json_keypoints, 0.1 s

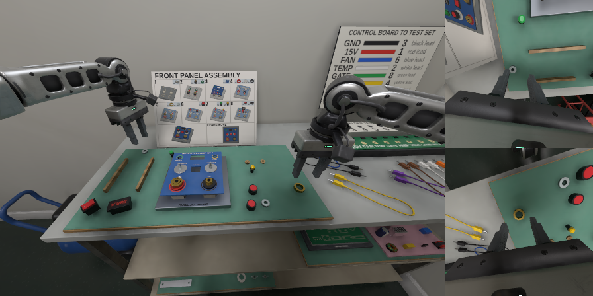R 398 -245 80, 0 0 -100, 4 100 0, 46. L 576 267 95, -1 0 -100, -95 30 1, 39. Base. Camera 127 -4 377, 80 -4 -60, -4 -100 0
{"right": {"points": [398.3, -244.6, 199.8, 396.8, -278.0, 79.9, 399.2, -211.7, 79.8]}, "left": {"points": [576.7, 267.4, 214.7, 547.8, 275.8, 94.9, 603.7, 258.0, 94.6]}, "base": [0.0, 0.0, 0.000]}

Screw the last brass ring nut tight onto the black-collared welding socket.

{"right": {"points": [398.3, -244.7, 199.8, 396.7, -278.0, 79.8, 399.2, -211.7, 79.7]}, "left": {"points": [590.0, 277.7, 203.7, 561.4, 283.6, 83.7, 619.0, 272.8, 83.8]}}
